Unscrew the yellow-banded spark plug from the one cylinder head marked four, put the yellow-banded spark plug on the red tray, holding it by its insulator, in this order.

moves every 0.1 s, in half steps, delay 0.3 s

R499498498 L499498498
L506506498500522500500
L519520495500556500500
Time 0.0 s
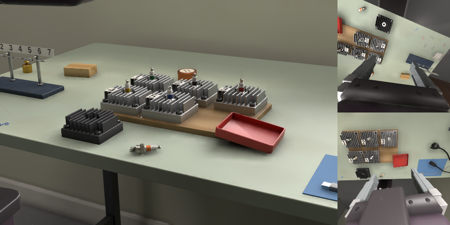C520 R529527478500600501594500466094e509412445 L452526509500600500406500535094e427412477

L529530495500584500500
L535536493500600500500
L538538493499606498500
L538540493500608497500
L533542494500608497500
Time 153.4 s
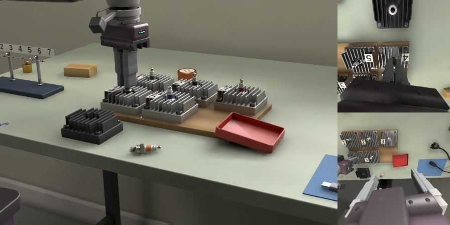C520 R529527478500600501594500466094e509412444 L477578506500600500419500558009e453459485

L500498500503388500500
L498498501500388500500
L498498501500386500500
L498498501501386502500
L497496500503388500500
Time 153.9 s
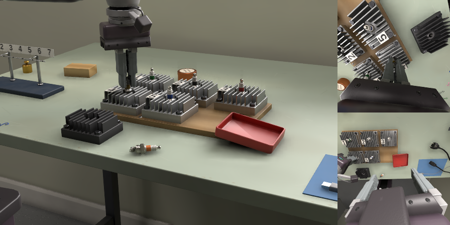C520 R529527478500600501594500466094e509412444 L477578506500600500408500460009e453459485

L497496500503388500500
L497496500500386500500
L497494500500386500500
L497494500501394502500
L497494500501434502500
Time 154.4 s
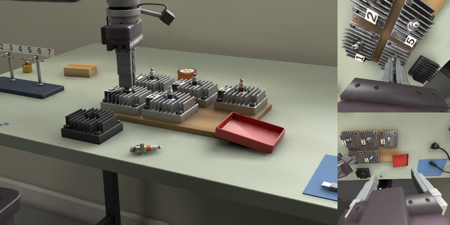C520 R529527478500600501594500466094e509412444 L477578506500600500487500401009e453459485

L499494498500474500500
hold
hold
L499496498500506500512
L499498498500516500500
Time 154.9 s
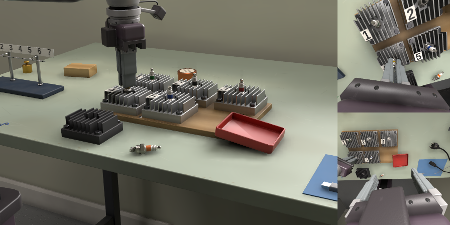C520 R529527478500600501594500466094e509412444 L477578506500600500546500411009e453459485

L496500498500552500500
L496502498500590500500
L497500500500610500500
L499498498499612498500
L499498498499612498500
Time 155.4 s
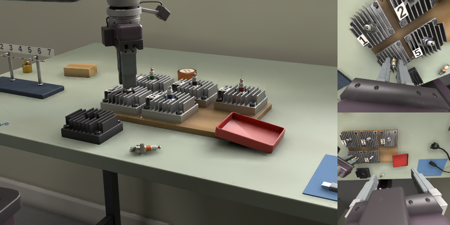C520 R529527478500600501594500466094e509412444 L477578506500600500522500402021e453459485

L496498498499614498500
L496498498500614500500
L497498500500612500500
L499500498500612500500
L499500498499614498500
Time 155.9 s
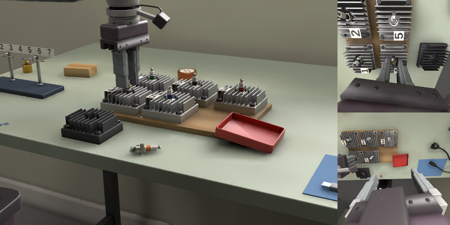C520 R529527478500600501594500466094e509412444 L477578506500600500428500431021e453459485

L499498498499614498500
L497498500500612500500
L497498500500612500500
L498498497500614500500
L499498498500614500500
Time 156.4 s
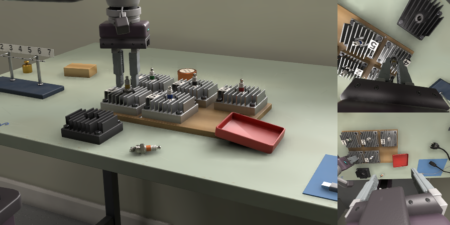C520 R529527478500600501594500466094e509412444 L477578506500600499403500526021e452459485

L497498500500612500500
L497498500500612500500
L497498500500614500500
L499498498500614500500
L499498498499612498500
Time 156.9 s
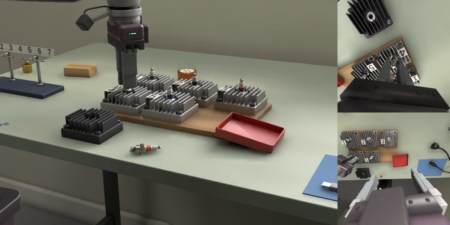C520 R529527478500600501594500466094e509412444 L477578506500600500472500596021e453459485

L499498498499612498500
L497500500500612500500
L497500500502614499500
L499498498502614499500
L499496498500612500500
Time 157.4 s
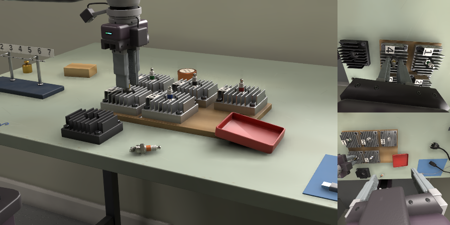C520 R529527478500600501594500466094e509412444 L477578506500600500568501573021e453459485

L497498500500612500500
L497500500499612498500
L496498498499606498479
L499498498500564500500
L499498498500510500500
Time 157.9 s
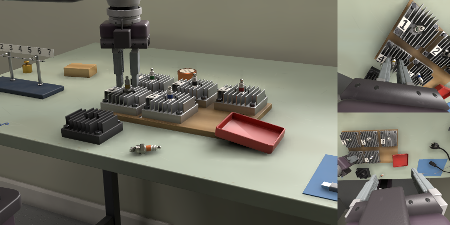C520 R529527478500600501594500466094e509412444 L477578506500600501598500480021e453459485

L499498498500452500500
L499498498500410500500
L499498498500390500500
L499498498500386500500
L499498498501386502500
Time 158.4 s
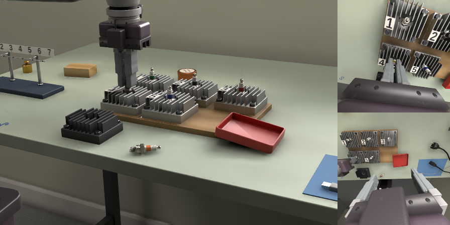C520 R529527478500600501594500466094e509412444 L477578506500600500594500465009e453459485

L499498498501388502500
L499498498500388500500
L499498498502386499500
L499498498500386500500
L499498498500388500500
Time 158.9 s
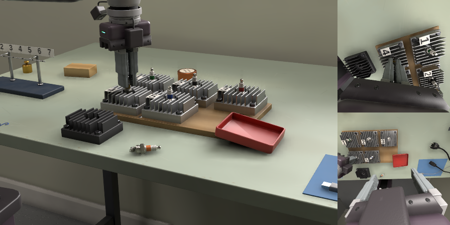C520 R529527478500600501594500466094e509412444 L477578506499600500578501562009e453459485

L499498498500388500500
L499498498500386500500
L499498498500386500500
L499498498502388499500
L499498498502388499500
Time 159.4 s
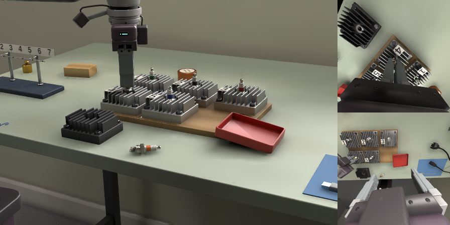C520 R529527478500600501594500466094e509412444 L477578506499600500487500599009e453459485

L499498498500388500500
L499498498500386500500
L497498500500386500500
L497498500500388500500
L499498498500388500500
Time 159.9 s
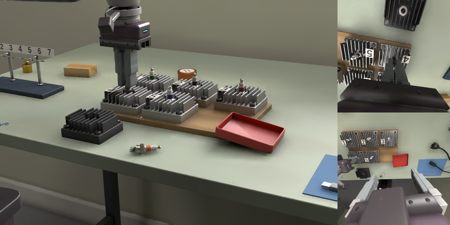C520 R529527478500600501594500466094e509412444 L477578506500600500408500540009e453459485

L499498498502386499500
L499496498502386499500
L497496500500388500500
L497496500501388502500
L499498498501388502500
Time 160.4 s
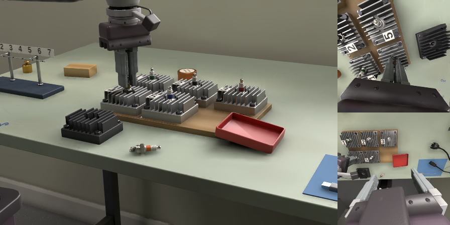C520 R529527478500600501594500466094e509412444 L477578506500600500419500442009e453459485

L499496498500386500500
L497496500500386500500
L497496500500394500500
L498498497501434502500
L499498498503474500500
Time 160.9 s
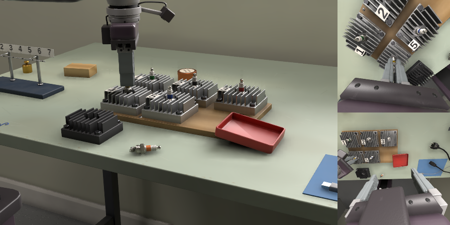C520 R529527478500600501594500466094e509412444 L477577506500600500508500400009e453458485

L499498498502496499500
hold
hold
hold
hold
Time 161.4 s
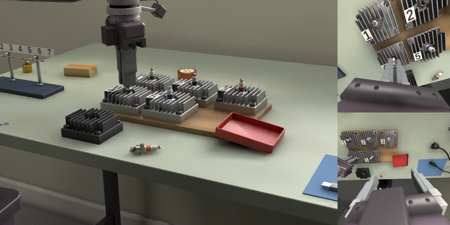C520 R529527478500600501594500466094e509412444 L477577506500600500546500411009e453458485

Re500500500 Le511496511
Re499502498 Le518492516
hold
L497500500500500500500
hold
hold
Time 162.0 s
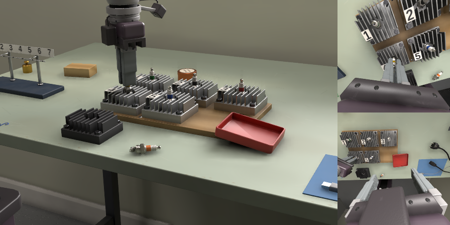C520 R529527478500600501594500466094e509413444 L477577506500600500546500411009e454457487

hold
R513498490 L499478498
R530498479 L500458497
R548498467 L507434489505504493500
R559498459 L515422480510510490500
R565498457 L534432466513516485500
